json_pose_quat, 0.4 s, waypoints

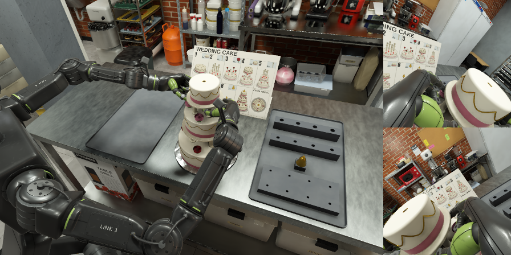R 617 -272 288, 14 93 -35, 99 -14 2, 39, tips 15 10 125, 15 84 125, 6 43 74, -10 40 66, -21 39 60. L 617 -168 290, 14 -93 -34, -99 -14 -1, 37, tips 14 -11 124, 14 -83 125, 6 -44 72, -10 -40 65, -21 -39 59. Base. Camera 145 -713 826, 45 55 -70, 73 -68 -7
{"right": {"position": [0.617, -0.272, 0.288], "rotation": [0.368, -0.616, -0.544, -0.435], "gripper": 0.039, "thumb": [0.015, 0.010, 0.125], "index": [0.015, 0.084, 0.125], "middle": [0.006, 0.043, 0.074], "ring": [-0.010, 0.040, 0.066], "little": [-0.021, 0.039, 0.060]}, "left": {"position": [0.617, -0.168, 0.290], "rotation": [0.372, 0.618, -0.538, 0.436], "gripper": 0.037, "thumb": [0.014, -0.011, 0.124], "index": [0.014, -0.083, 0.125], "middle": [0.006, -0.044, 0.072], "ring": [-0.010, -0.040, 0.065], "little": [-0.021, -0.039, 0.059]}, "base": [0.000, 0.000, 0.000]}

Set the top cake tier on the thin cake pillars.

{"right": {"position": [0.617, -0.270, 0.286], "rotation": [0.368, -0.615, -0.546, -0.434], "gripper": 0.038, "index": [0.016, 0.084, 0.125], "middle": [0.006, 0.043, 0.073], "ring": [-0.010, 0.041, 0.065]}, "left": {"position": [0.617, -0.166, 0.288], "rotation": [0.370, 0.619, -0.537, 0.436], "thumb": [0.015, -0.011, 0.124], "index": [0.015, -0.082, 0.125], "middle": [0.006, -0.044, 0.073]}}
